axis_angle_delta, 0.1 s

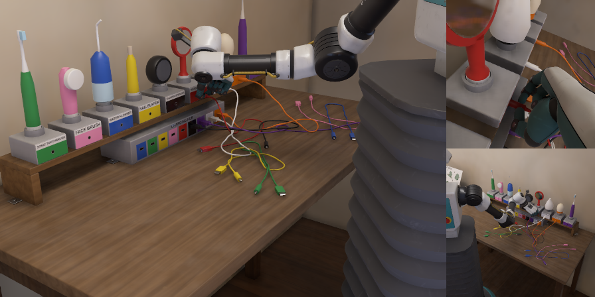R 395 -627 94, 28 -23 -93, -63 -77 0, 2, tips 17 34 107, 19 56 109, 6 45 62, -10 43 55, -22 42 50. Base. Camera 469 827 533, -8 -92 -38, -100 9 -1

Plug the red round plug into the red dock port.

position: -0.1 0.2 0.0; gripper: 1.1; thumb: 0.0 -0.8 0.0; index: -0.2 1.0 -0.1; middle: 0.0 -0.1 0.5; ring: 0.0 -0.2 0.4; little: 0.0 -0.2 0.3
base: 0.0 0.0 0.0
